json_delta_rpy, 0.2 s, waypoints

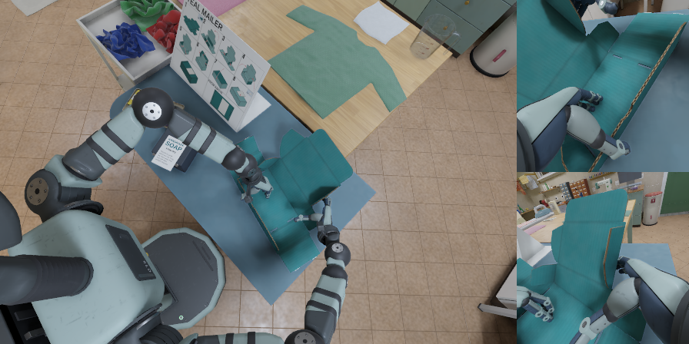R 596 -151 941, -22 82 -53, 97 11 -23, 81, tips 13 -31 89, 18 110 90, 3 111 91, -11 111 88. L 484 -19 896, -43 -5 -90, -85 38 38, 81, tips 14 8 102, 18 -89 104, 4 -91 105, -11 -85 103. Base. Camera 310 -179 1814, 25 23 -94, 79 -61 6

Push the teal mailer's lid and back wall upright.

{"right": {"position": {"x": -17.8, "y": -1.2, "z": 0.6}, "rotation": {"roll": -3.6, "pitch": 2.0, "yaw": 0.9}, "thumb": {"thumb_x": -0.4, "thumb_y": 0.1, "thumb_z": 0.2}, "index": {"index_x": 0.1, "index_y": -0.4, "index_z": 0.3}, "middle": {"middle_x": -0.3, "middle_y": -0.5, "middle_z": 0.6}, "ring": {"ring_x": 0.3, "ring_y": -0.9, "ring_z": 0.7}}, "left": {"position": {"x": -4.1, "y": 1.9, "z": -11.9}, "rotation": {"roll": 0.6, "pitch": 2.6, "yaw": -0.3}, "thumb": {"thumb_x": -1.7, "thumb_y": -1.1, "thumb_z": 0.1}, "index": {"index_x": -0.1, "index_y": 0.4, "index_z": 0.3}, "middle": {"middle_x": -0.5, "middle_y": -10.7, "middle_z": -1.0}, "ring": {"ring_x": 1.0, "ring_y": -4.6, "ring_z": -1.0}}}
